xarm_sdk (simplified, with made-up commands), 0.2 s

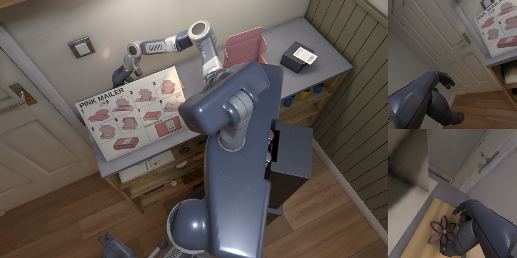R 577 -370 906, -5 7 -100, 84 54 0, 51, tips 15 2 124, 16 92 125, 6 44 74, -10 40 66, -21 39 60. L 339 291 986, 42 -14 -90, -85 29 -44, 65, tips 15 -7 124, 24 -87 125, 6 -86 125, -10 -40 66, -22 -39 60. Base. Camera 27 303 1961, 15 -45 -88, -97 -24 -4
right.set_servo_cartesian([577.4, -369.5, 906.3, -179.9, -4.8, 122.9])
right.set_gripper_position(456)
right.move_thumb(14.9, 1.5, 123.9)
right.move_index(15.6, 92.1, 125.1)
right.move_middle(6.5, 43.8, 74.2)
right.move_ring(-9.7, 40.3, 65.9)
right.move_little(-21.3, 39.0, 59.8)
left.set_servo_cartesian([339.4, 290.7, 986.1, -154.1, 0.1, -108.5])
left.set_gripper_position(571)
left.move_thumb(15.3, -7.0, 124.5)
left.move_index(24.1, -86.6, 125.2)
left.move_middle(6.1, -86.4, 124.9)
left.move_ring(-10.0, -39.9, 65.7)
left.move_little(-21.6, -39.1, 59.9)
base.move(0.0, 0.0, 0.0)

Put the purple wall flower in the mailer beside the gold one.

right.set_servo_cartesian([576.9, -372.9, 879.8, -179.8, -4.9, 121.9])
right.set_gripper_position(460)
right.move_thumb(15.3, 1.0, 124.5)
right.move_index(15.5, 92.0, 125.1)
right.move_middle(6.5, 43.8, 74.3)
right.move_ring(-9.7, 40.3, 66.1)
right.move_little(-21.3, 38.4, 59.0)
left.set_servo_cartesian([339.9, 290.7, 985.9, -154.1, 0.0, -108.5])
left.set_gripper_position(574)
left.move_thumb(15.4, -6.8, 124.4)
left.move_index(24.2, -86.8, 125.2)
left.move_middle(5.9, -85.6, 125.6)
left.move_ring(-10.0, -39.8, 65.7)
left.move_little(-21.4, -39.1, 60.0)
